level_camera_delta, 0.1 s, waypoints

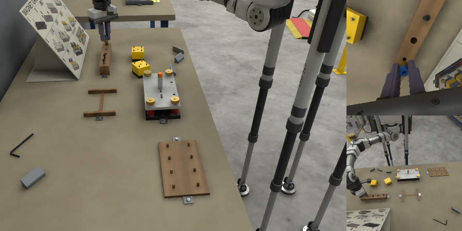R -268 515 1261, 0 100 0, -72 0 -69, 15. Base. Camera 608, 1 58 81, 100 -2 0

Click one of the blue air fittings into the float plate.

R533458457500499500485 B501500500
